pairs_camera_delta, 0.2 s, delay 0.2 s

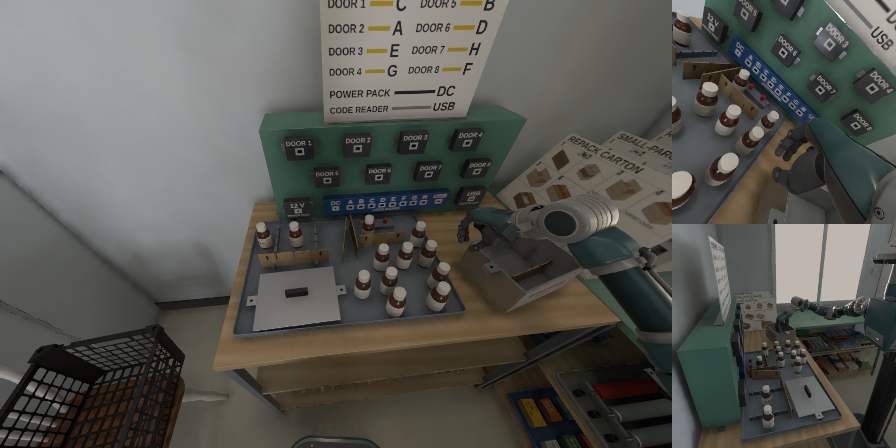R 339 47 571, -2 66 75, -29 -72 63, 15, tips 15 32 124, 24 61 126, 6 62 125, -10 40 66, -21 39 60. Base. Camera 580, 0 -73 -69

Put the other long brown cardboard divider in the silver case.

position x=-101 y=-6 z=+7 rotation rx=-0.4 ry=+1.6 rz=+1.6 grip=-1 thumb thumb_x=+0 thumb_y=+0 thumb_z=+1 index index_x=+0 index_y=+0 index_z=+0 middle middle_x=+0 middle_y=+0 middle_z=+0 ring ring_x=+0 ring_y=+0 ring_z=+0 little little_x=+0 little_y=+0 little_z=+0 | base forward=+0 left=+0 turn_left=+0.0
